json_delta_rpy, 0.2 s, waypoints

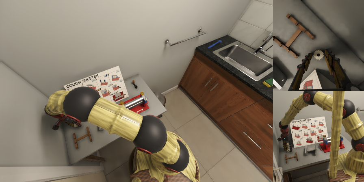R 443 539 887, 0 0 -100, 56 83 0, 52. Base. Camera 45 178 1732, 54 -18 -82, -31 -95 1

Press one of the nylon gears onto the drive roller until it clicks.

{"arm": {"position": {"x": -0.1, "y": -0.2, "z": -3.2}, "rotation": {"roll": 0.2, "pitch": -0.1, "yaw": 0.0}}}
